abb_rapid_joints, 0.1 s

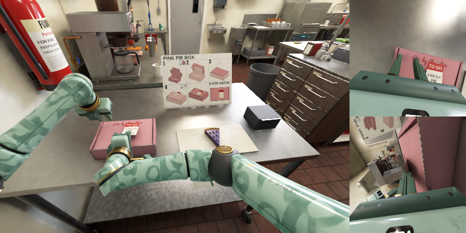R joints 67 -12 -96 77 23 -107 40, 533 148 995, 96 4 -28, -29 1 -96, 0. L joints 64 34 -46 89 81 -112 -105, 614 254 1022, 44 3 -90, 4 -100 -1, 30. Torso joints 362. Base. Head -5 40. Camera 142 -6 1408, 76 -6 -64, -8 -100 0
T_ROB_R: MoveAbsJ [66.8,-12.5,-95.7,76.5,22.6,-106.7,40.0], vmax, fine, tool0;
T_ROB_R: g_MoveTo 0.3;
T_ROB_L: MoveAbsJ [63.6,34.2,-45.7,89.3,81.0,-112.4,-105.5], vmax, fine, tool0;
T_ROB_L: g_MoveTo 30.2;
Set_torso [362.1];
Set_base [0.0,0.0,0.0];
Set_head [-4.5,40.1];

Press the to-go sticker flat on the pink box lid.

T_ROB_R: MoveAbsJ [66.6,-12.7,-97.3,75.8,20.9,-107.1,41.8], vmax, fine, tool0;
T_ROB_R: g_MoveTo 0.2;
T_ROB_L: MoveAbsJ [66.3,27.8,-48.8,85.0,82.4,-115.8,-100.8], vmax, fine, tool0;
Set_base [0.1,0.0,0.0];
